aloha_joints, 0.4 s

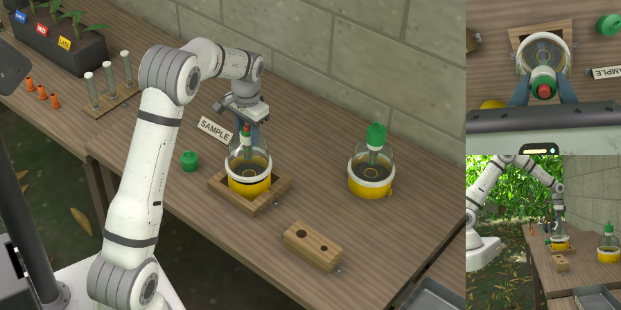R joints -36 33 95 0 52 -160, 521 330 194, 0 0 -100, -27 96 0, 39. Torso joints 551. Camera -85 -791 1371, 32 64 -70, 88 -48 -4
[-0.621, 0.581, 1.651, 0.003, 0.908, -2.794, 0.35, 0.551]

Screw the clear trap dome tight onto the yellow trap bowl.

[-0.619, 0.613, 1.657, 0.003, 0.871, -2.796, 0.27, 0.551]
